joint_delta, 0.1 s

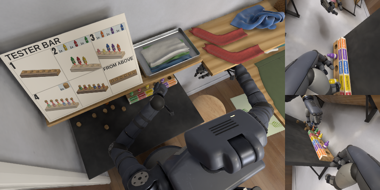R joints 1 52 6 81 118 -74 -73, 469 -387 73, 16 50 -85, 52 69 50, 10, tips 15 29 124, 15 65 125, 6 43 74, -10 40 66, -21 39 60. L joints 39 10 -59 111 16 -78 -3, 483 -83 102, 43 11 -90, -41 91 -8, 22, tips 15 -21 124, 15 -72 125, 6 -44 74, -10 -40 66, -22 -39 60. Torso joints 672. Base. Camera 98 219 1085, 38 -20 -90, -47 -88 0

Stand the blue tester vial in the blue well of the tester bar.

R499500500501500500500500t500501500i500499500m500500499l500500500 L432522611522518510407499t500501500i500501500m500500500r500500500l500500500 B500500500
